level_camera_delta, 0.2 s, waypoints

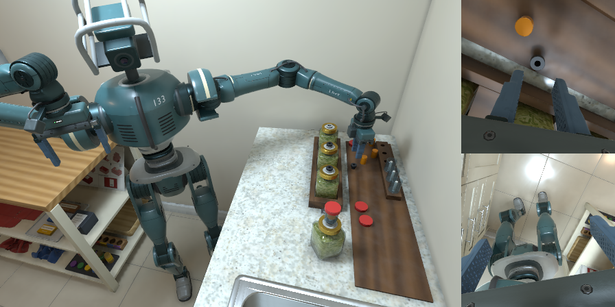R -408 366 520, 0 100 0, -96 0 -29, 110. L 407 671 808, 0 100 0, -3 0 -100, 34. Base. Camera 761, -7 61 79, 99 11 0

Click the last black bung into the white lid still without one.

R500500500 L501509500500500500500 B500500500
